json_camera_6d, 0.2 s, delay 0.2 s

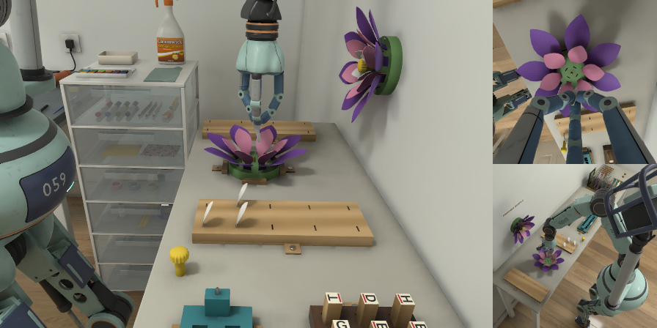R 25 -95 736, -2 90 43, 74 30 -60, 1, tips 0 -9 147, 7 4 146, -6 4 147. Base. Camera 365, 3 -90 -44
{"arm": {"position": [0.025, -0.095, 0.736], "rotation": [0.670, -0.303, 0.677, 0.742, 0.301, -0.600], "gripper": 0.001, "thumb": [0.000, -0.009, 0.147], "index": [0.007, 0.004, 0.146], "middle": [-0.006, 0.004, 0.147]}, "base": [0.000, 0.000, 0.000]}

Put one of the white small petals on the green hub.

{"arm": {"position": [0.026, -0.059, 0.759], "rotation": [0.690, -0.301, 0.659, 0.724, 0.313, -0.615], "gripper": 0.000, "thumb": [0.000, -0.005, 0.145], "index": [0.004, 0.002, 0.144], "middle": [-0.003, 0.002, 0.145]}, "base": [0.000, 0.000, 0.000]}
